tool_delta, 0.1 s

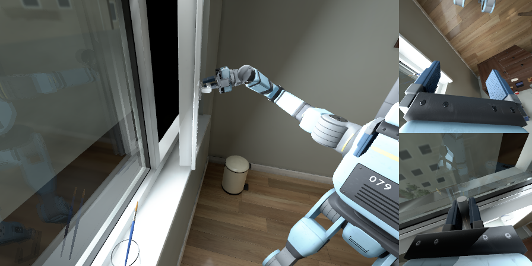R 41 269 790, -97 26 -5, 26 97 -2, 17. L 352 209 241, 0 100 0, 54 0 -84, 94. Camera 702, 3 55 83, 100 -5 0

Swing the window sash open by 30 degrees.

R503511457500492496483 L500501500
